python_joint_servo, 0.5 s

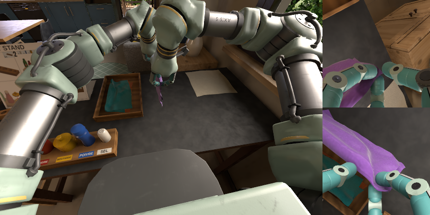R joints 108 29 -86 112 -124 109 50, 493 -79 188, 32 8 -94, -95 4 -32, 20, tips 0 -37 147, 8 3 146, -8 3 146. L joints 100 -4 -86 51 -133 86 34, 716 -77 188, 56 -14 -82, 83 8 55, 7, tips 0 17 147, 8 -3 146, -8 -3 146. Torso joints 245. Base. Head -10 48. Camera 104 -15 478, 65 -12 -75, -17 -98 0
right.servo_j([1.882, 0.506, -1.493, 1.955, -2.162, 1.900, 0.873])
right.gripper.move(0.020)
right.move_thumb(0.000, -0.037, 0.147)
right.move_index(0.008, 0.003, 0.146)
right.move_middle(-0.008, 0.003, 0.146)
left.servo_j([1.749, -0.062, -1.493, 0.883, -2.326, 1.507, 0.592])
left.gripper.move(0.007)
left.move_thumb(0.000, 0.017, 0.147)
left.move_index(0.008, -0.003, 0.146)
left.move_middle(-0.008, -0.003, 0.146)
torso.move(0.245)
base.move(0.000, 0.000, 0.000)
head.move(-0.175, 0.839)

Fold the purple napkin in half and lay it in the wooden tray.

right.servo_j([1.868, 0.402, -1.509, 1.821, -2.195, 1.864, 0.861])
right.gripper.move(0.005)
right.move_index(0.004, 0.003, 0.144)
right.move_middle(-0.003, 0.002, 0.144)
left.servo_j([1.726, -0.022, -1.471, 0.813, -2.307, 1.435, 0.524])
left.gripper.move(0.000)
left.move_thumb(0.000, 0.017, 0.146)
left.move_index(0.004, -0.002, 0.145)
left.move_middle(-0.004, -0.002, 0.144)
head.move(-0.176, 0.839)
